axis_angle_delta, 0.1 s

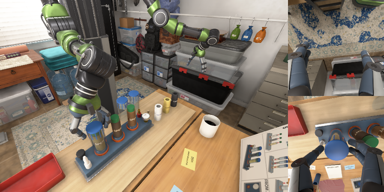R 658 -228 1016, 1 1 -100, -18 98 0, 61, tips 0 -40 146, 12 38 146, -12 38 146. L 442 594 970, 0 0 -100, -100 0 0, 126, tips 0 75 145, 12 -74 147, -12 -74 147. Base. Camera 1014 -248 1383, -68 44 -59, 55 84 -1

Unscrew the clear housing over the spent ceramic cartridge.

right position: 0.0 -0.1 0.1; rotation: 0.00 0.00 -1.00 30.0; gripper: 6.1; thumb: 0.0 0.0 0.0; index: 0.0 0.0 0.0; middle: 0.0 0.0 0.0
left position: 0.0 0.0 0.0
base: 0.0 0.0 0.0
